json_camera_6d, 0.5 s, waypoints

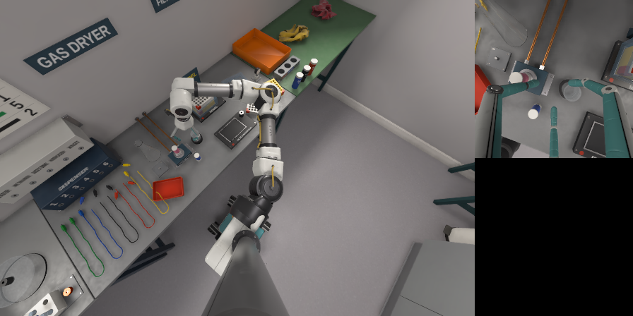R -278 -122 868, -23 29 93, 78 -52 35, 71, tips 0 -43 200, 36 21 199, -36 21 199. Camera 892, 0 -36 -93
{"arm": {"position": [-0.278, -0.122, 0.868], "rotation": [-0.587, -0.803, 0.103, 0.777, -0.523, 0.349], "gripper": 0.071, "thumb": [0.000, -0.043, 0.200], "index": [0.036, 0.021, 0.199], "middle": [-0.036, 0.021, 0.199]}}

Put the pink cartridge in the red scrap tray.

{"arm": {"position": [-0.318, -0.065, 0.838], "rotation": [-0.473, -0.868, -0.152, 0.685, -0.471, 0.556], "gripper": 0.048, "thumb": [0.000, -0.031, 0.199], "index": [0.026, 0.015, 0.199], "middle": [-0.026, 0.015, 0.199]}}
